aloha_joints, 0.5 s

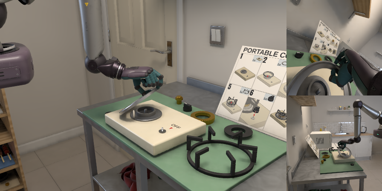R joints -12 64 3 115 49 -71 -3, 547 -26 1009, 43 -31 -85, 69 -49 53, 10, tips 17 29 107, 18 62 108, 6 45 63, -10 43 56, -22 42 51. Torso joints 905. Base. Camera 81 -839 1337, 43 84 -34, 88 -47 -5
[-0.201, 1.116, 0.055, 2.013, 0.857, -1.237, -0.045, 0.10, 0.017, 0.029, 0.107, 0.018, 0.062, 0.108, 0.006, 0.045, 0.063, -0.010, 0.043, 0.056, -0.022, 0.042, 0.051, 0.905, 0.000, 0.000, 0.000]

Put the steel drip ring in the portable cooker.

[-0.091, 1.105, 0.059, 1.917, 0.818, -0.937, -0.149, 0.00, 0.016, 0.035, 0.104, 0.019, 0.054, 0.104, 0.006, 0.045, 0.064, -0.011, 0.043, 0.056, -0.021, 0.041, 0.051, 0.905, 0.000, 0.000, 0.000]
